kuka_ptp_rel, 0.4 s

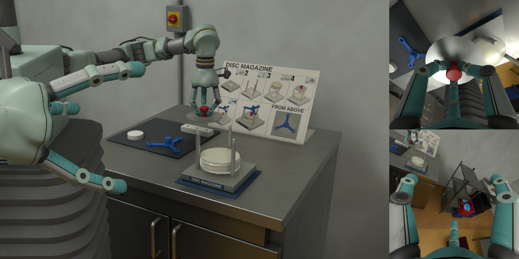R joints -1 65 68 116 -90 107 -138, 317 -418 1331, 69 68 -25, 71 -71 1, 142, tips 0 -82 147, 71 41 147, -71 41 147. L joints 84 62 -70 99 -140 133 -41, 475 387 1090, 0 0 -100, 88 -48 0, 17, tips 0 17 146, 15 -9 146, -13 -8 146. Torso joints 439. Base. Camera 420 -897 1496, 2 94 -34, 100 -2 1

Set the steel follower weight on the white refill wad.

R: PTP_REL {A1 0.10, A2 0.17, A3 0.11, A4 -0.01, A5 0.07, A6 0.05, A7 0.18}
L: PTP_REL {A1 2.64, A2 -10.38, A3 -2.57, A4 -3.35, A5 0.29, A6 -0.38, A7 7.51}
L: GRIP(16.6)
L: SET_middle({middle_x -0.7, middle_y 1.1, middle_z -0.2})
SET_torso({t1 -1.2})
